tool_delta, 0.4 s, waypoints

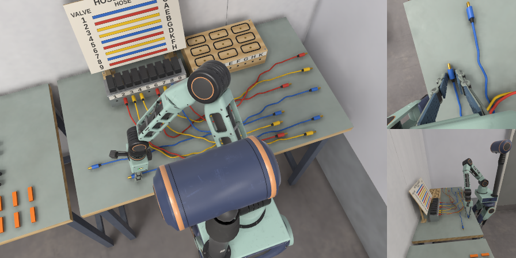R -265 1272 456, -19 98 -7, -32 1 95, 25. Base. Camera 1295, -3 89 45, 100 3 0

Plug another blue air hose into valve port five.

R500500501500500500475 B500500500
